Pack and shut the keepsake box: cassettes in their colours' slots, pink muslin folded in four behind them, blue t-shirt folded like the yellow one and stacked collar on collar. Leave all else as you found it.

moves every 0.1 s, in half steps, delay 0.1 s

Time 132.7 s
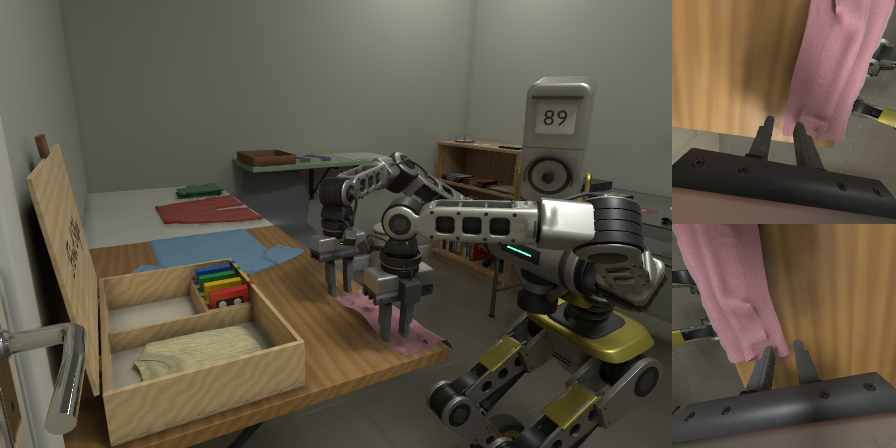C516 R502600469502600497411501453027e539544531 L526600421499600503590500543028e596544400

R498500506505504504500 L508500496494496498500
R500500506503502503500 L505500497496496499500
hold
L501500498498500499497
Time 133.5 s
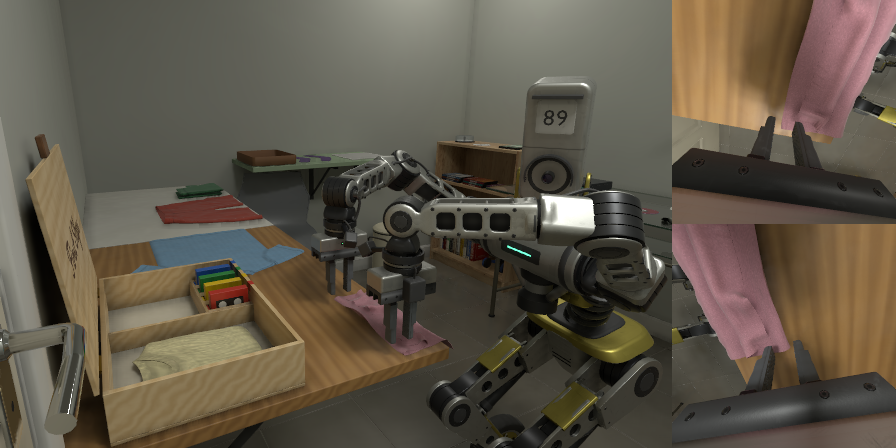C516 R501600470500600500411500455027e540543531 L527600421500600499589501545025e596543401

hold
R499502497498500499500 L496500507504500501500
R499502496495500496500 L492502516506500502500
R499504496493502496500 L491504520508500502500
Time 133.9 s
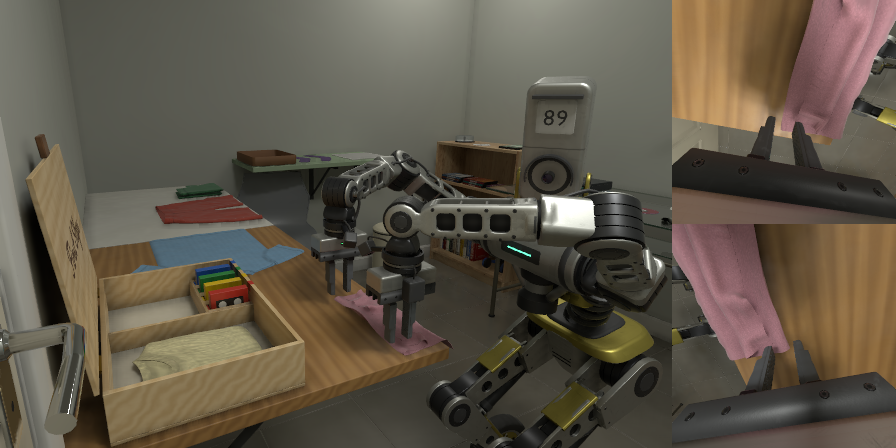C516 R501600469501600498411500455027e539543531 L526600422499600502589500545025e596543401

R501506496491502495500 L491506520510500503500
R501510496491500495500 L493508515509500505500
R501512498493500496500 L495510509509502505500
R501514498494500498500 L497514503
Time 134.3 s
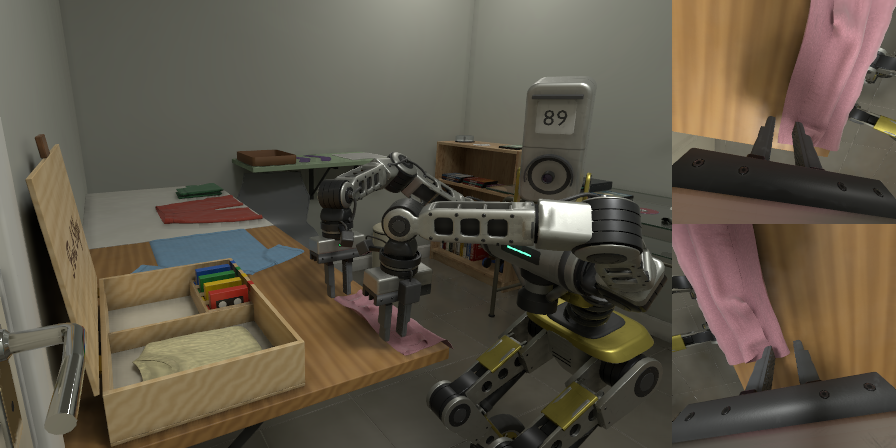C516 R501602469505600492410500456027e538545534 L525602426496600508590500544025e596545399

R501516498 L499516502502500501500
R500510500 L499510502
L500504500
hold
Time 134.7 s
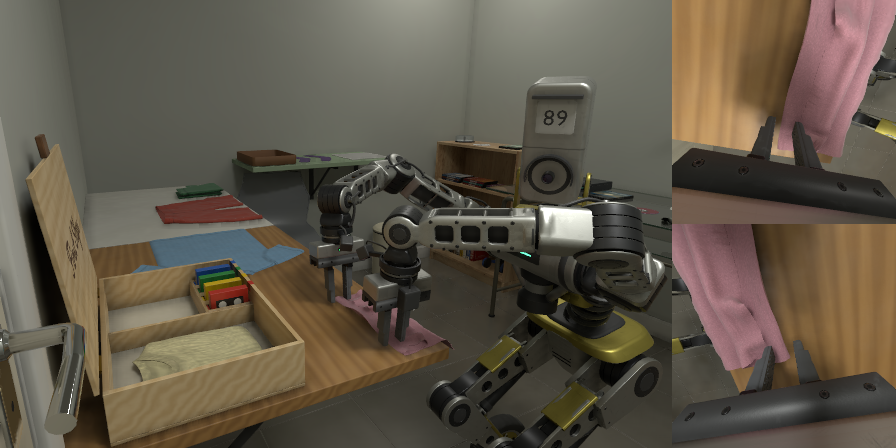C516 R501604468505599491410500456027e537546535 L524604426496599509590500544025e595546399

hold
R500502500
L500504500
R500502500
R500504500 L500506500
hold
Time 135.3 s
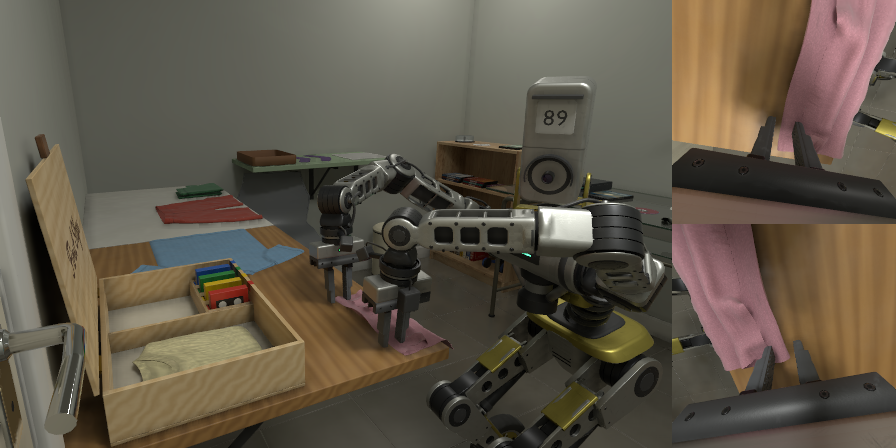C516 R501605468505599491410500456027e537546535 L524605426496599509590500544025e595546399

L500506500
R500502500 L500506500
R500504500 L500508500
R500504500
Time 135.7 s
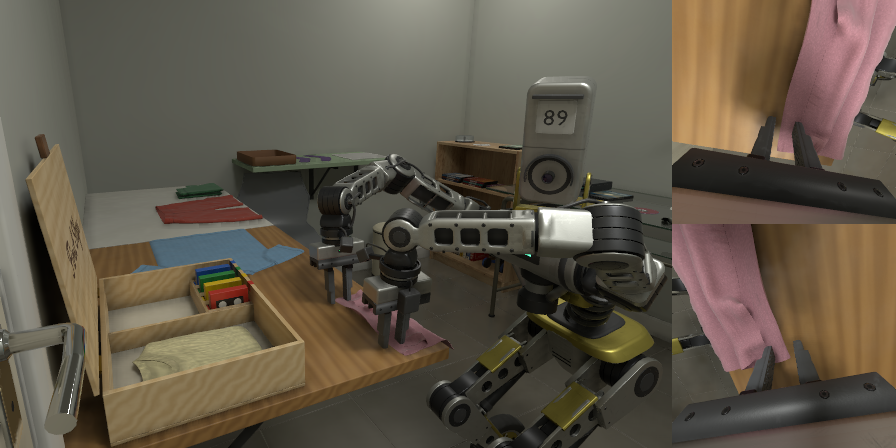C516 R501605468505599491410500456027e537546535 L524605426496599509590500544025e595546399

R500504500 L500506500
hold
R501506498
R500506500500500500495 L500506500500500500496
R502506501 L502506501
R504506501500500500491 L504506501500500500495
R504506501 L504506501
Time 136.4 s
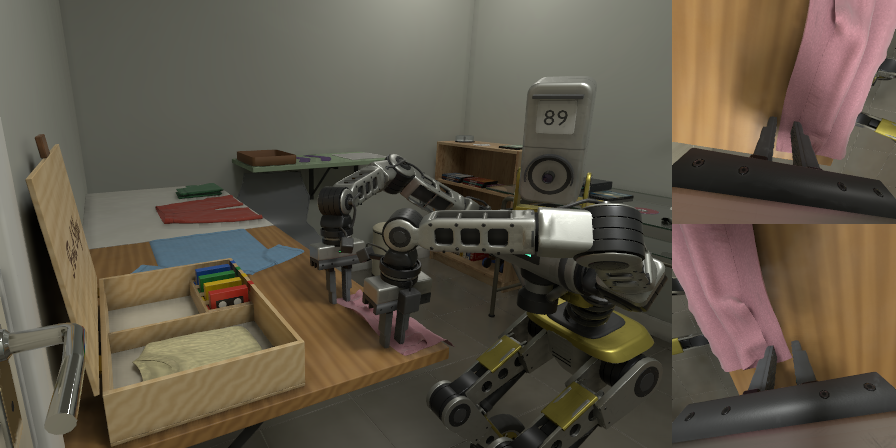C516 R502605469504599491410500456018e537546535 L525605426496599509590500544017e596546398

R504504501501500498495 L504506501500500500496
R506504502 L503504503
R504506501500500500496 L504504501500500500497
R504504501 L506506502
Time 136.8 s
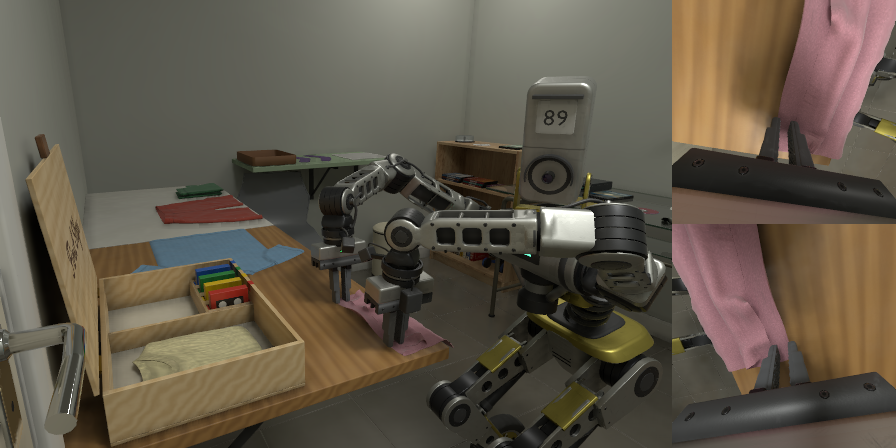C516 R503605469505599491410500456008e537545536 L526605427496599509590500544009e596546398

R504504501500500500497 L504506501
R506506502 L504506501501500498497
R506504502 L504506501
L504506501500500500500
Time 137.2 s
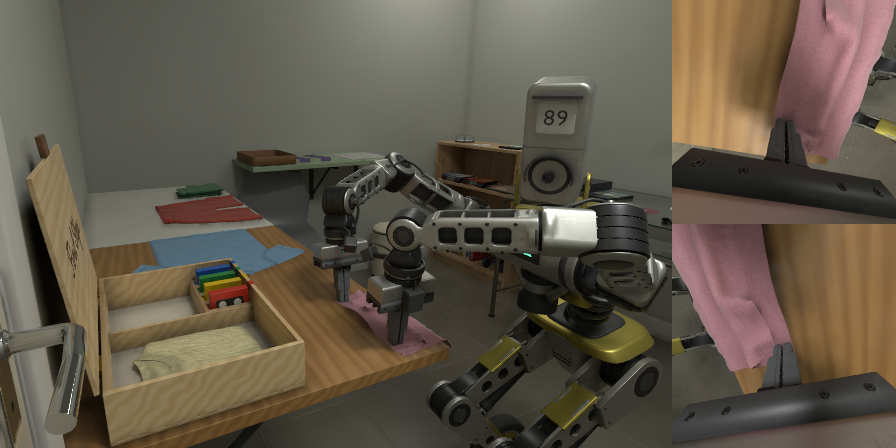C516 R504605469504599491410500456001e537545537 L526605427496599510590500544002e597546398

R504506501
L502506501
hold
R500504500 L502506501
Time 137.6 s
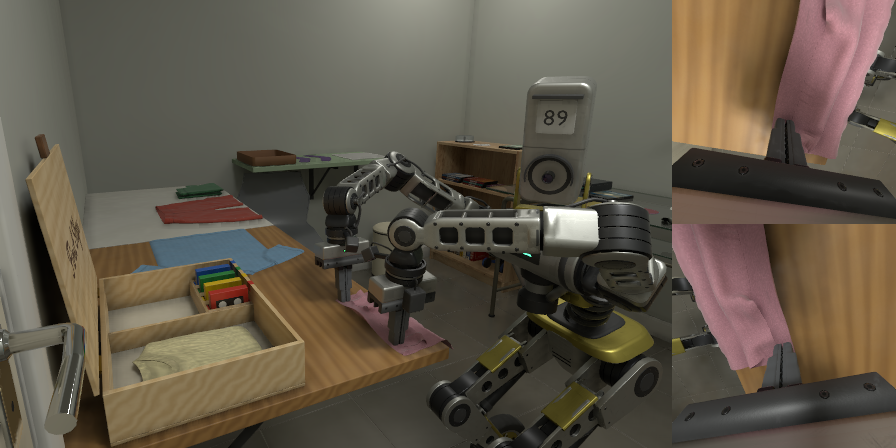C516 R504605470504599491410500456001e537545537 L527605427495599509590500544001e597546398

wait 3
R500500500 L500502500
R500496500 L500496500
R500490500 L500492500500500500495
R501488498 L499488502
R495492496 L493492502
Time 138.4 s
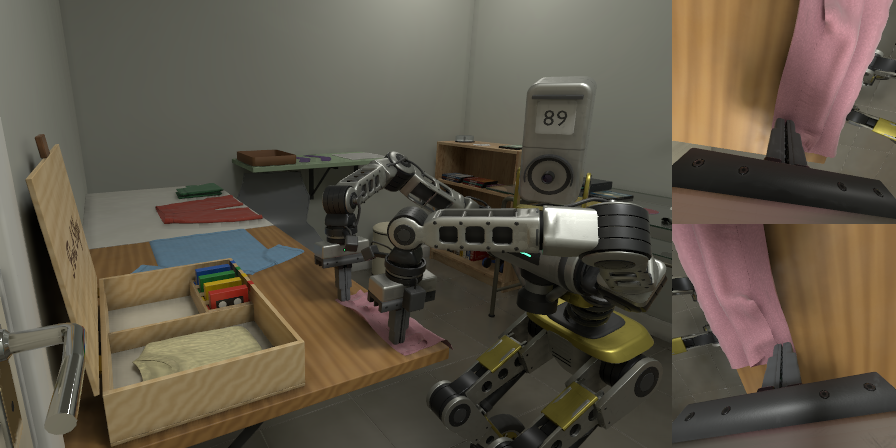C516 R504603470505599491410500456001e538544537 L527604427496599509590500544000e597545398

R492496493 L487498502
R491502495 L489502501
R495506496 L496504501
R498508499 L497508501
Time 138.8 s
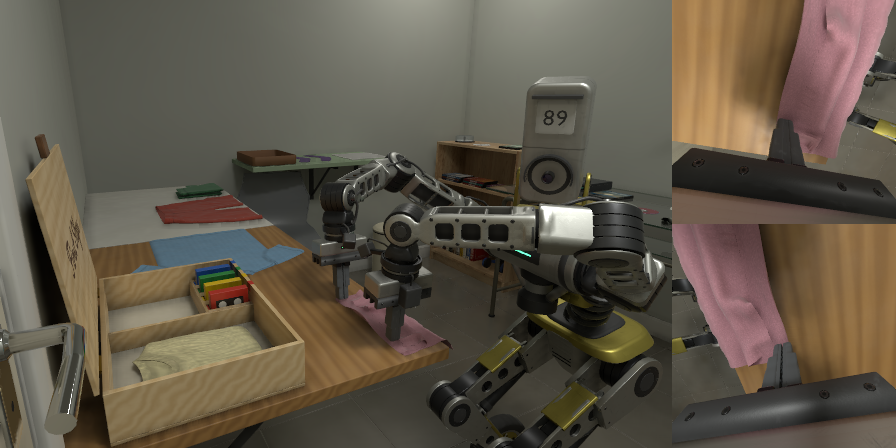C516 R503603469505599491410500456001e537545535 L525603428496599509590500544000e595546399

R500510500 L498510499
L500508500
hold
hold
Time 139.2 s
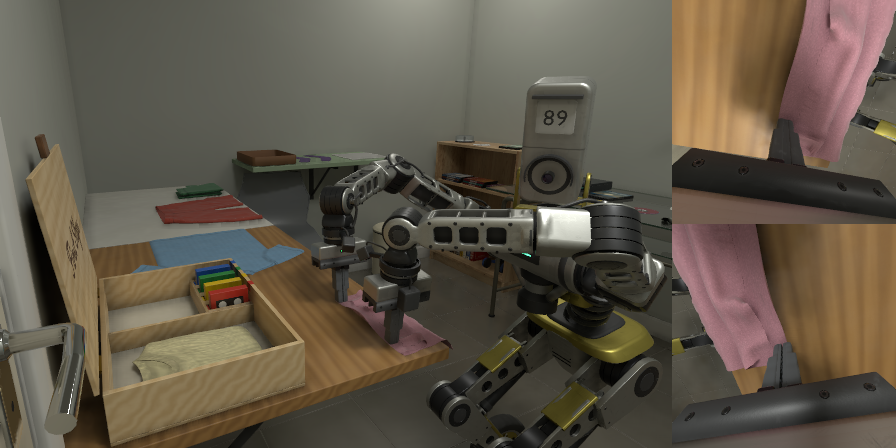C516 R503605469505599491410500456001e537546535 L525605428496599509590500544000e595546399

hold
hold
R500502500 L500502500
L500504500
R500502500 L500506500
R500504500 L500508500
hold
L500506500
hold
R500504500
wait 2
R502504501 L503506503
R506504502 L505506504
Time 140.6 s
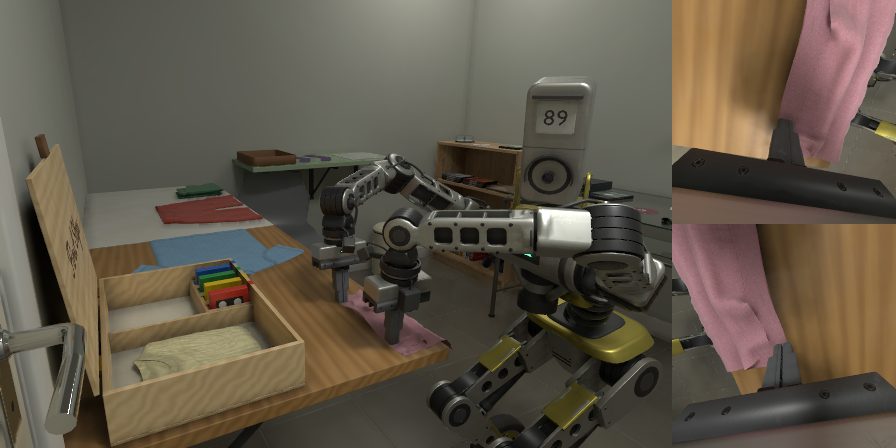C516 R503605469505599491410500456001e537546536 L525605428495599509590500544000e595546399

R510504503 L509506505
R511504506 L511506504
R513504506 L513506504
R515504507 L515506507
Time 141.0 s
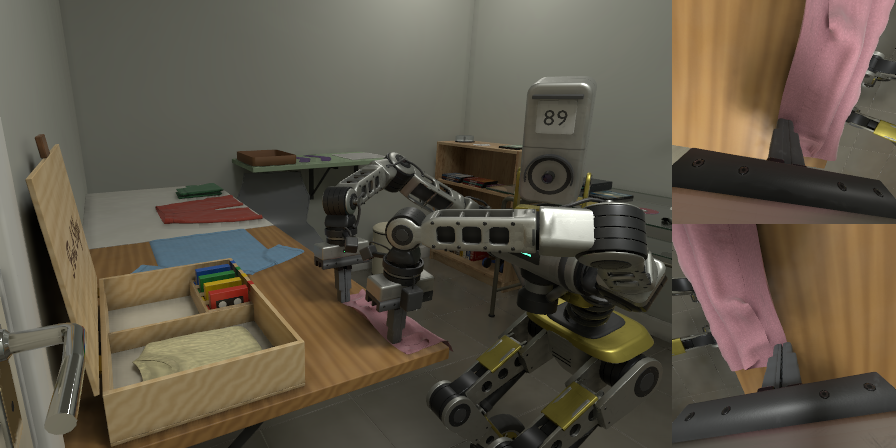C516 R505605470504599491410500456001e537545538 L527605429495599509590500544000e597546398

R515504507 L516506508
R514504509 L516506508
R515504507 L516506508
R515504507 L516506508
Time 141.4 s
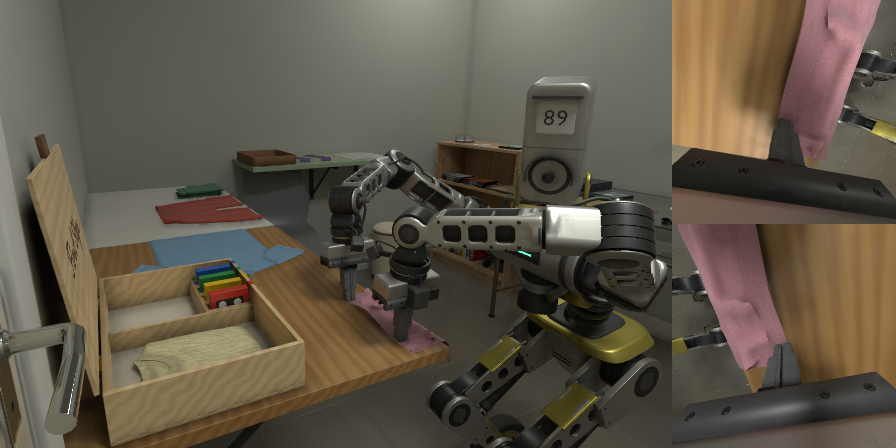C516 R508605471505599491410500456001e538543540 L530605430495599509590500544000e599545397

R515504507 L515506507
R514504509 L515506507
R516504509 L516506508
R516504508 L516506508
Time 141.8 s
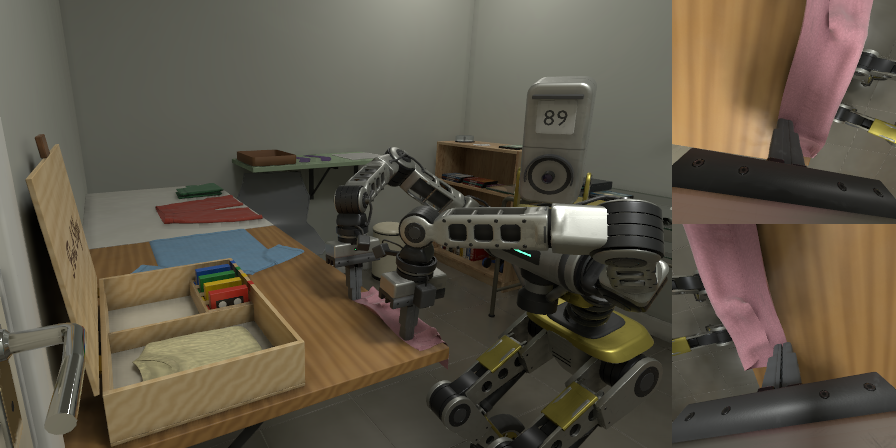C516 R511605473505599491410500456001e538542543 L533605432495599509590500544000e601544396

R515504507 L516506508
R515504507 L516506508
R514504509 L516506508
R514504509 L516506508
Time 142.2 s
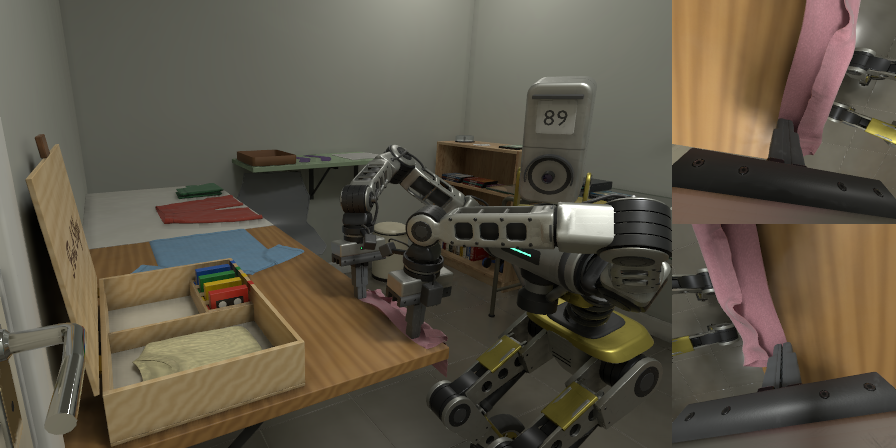C516 R514605474504599491410500456001e539540546 L536605433495599509590500544000e602543395

R515504507 L516506508
R515504507 L515506507
R513504506 L513506506
R509504505 L509506505
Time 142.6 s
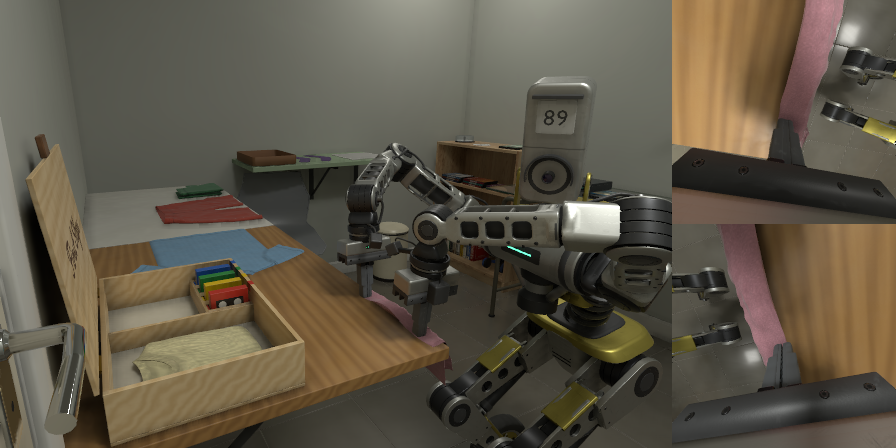C516 R517605476504599491410500456001e540540548 L539605435495599509590500544000e604543394

R508504502 L508506502
L506506502
R502504501
hold
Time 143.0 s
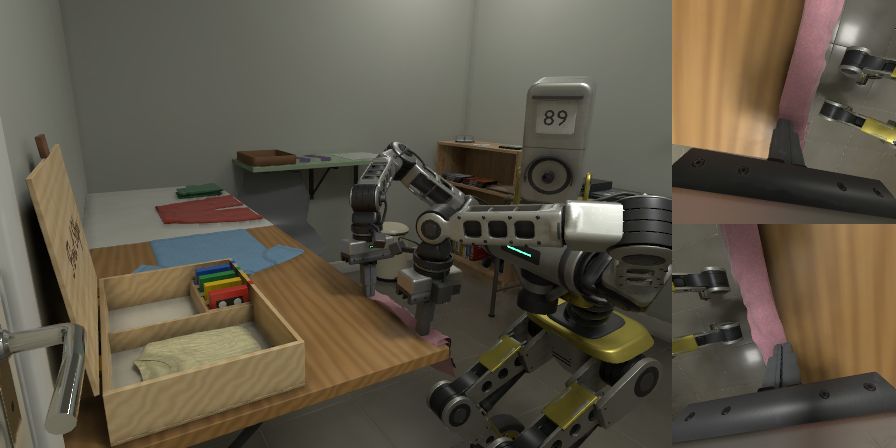C516 R518605476504599491410500456001e540539548 L540605435495599509590500544000e605542394

hold
hold
L502508501
hold
